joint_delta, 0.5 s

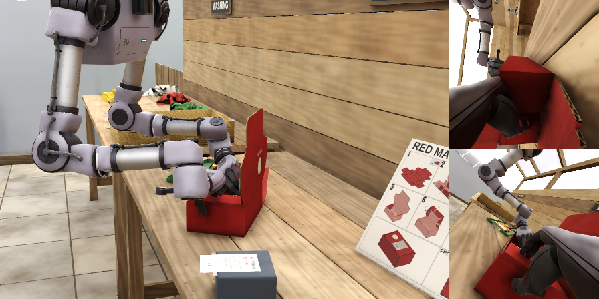R joints -10 14 107 84 -89 -82, 315 -119 82, 0 54 -84, 0 84 54, 47, tips 15 15 124, 23 77 125, 5 78 125, -11 40 65, -27 37 59. L joints -20 -2 110 62 -64 -132, 366 85 33, 71 -28 -65, 21 96 -19, 1, tips 12 -33 125, 21 -50 126, 5 -48 124, -11 -49 121, -37 -89 109. Torso joints 530. Base. Camera 654 -1371 523, -22 95 -23, 97 23 1

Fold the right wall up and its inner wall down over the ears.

R498498498500500497499t501506500i500501499m500501500r500500501l500500499 L499505481525512463499t504489497i499508497m500501500r500500500l500500500 T499 B500500500
